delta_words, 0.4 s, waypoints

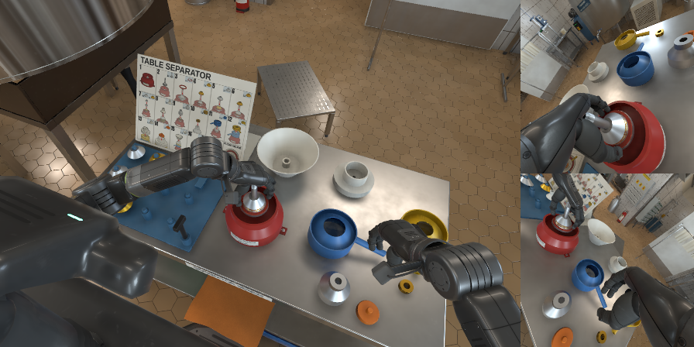R 260 616 255, 0 100 1, -13 -1 99, 26, tips 15 26 124, 24 67 125, 7 67 125, -10 41 66, -21 40 59. L -13 693 448, -2 100 -1, -92 -2 -39, 68, tips 15 -5 124, 24 -89 125, 6 -88 125, -10 -40 65, -22 -40 58. Base. Camera 810, 1 79 61, 100 -1 0

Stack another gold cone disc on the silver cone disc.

R right 0 open 1t500500500i501501500m500500500r500500499l500500499 L left 5 up 76 away 3 open 1t500500500i500500500m500500500r500500501l500501501 B500500500
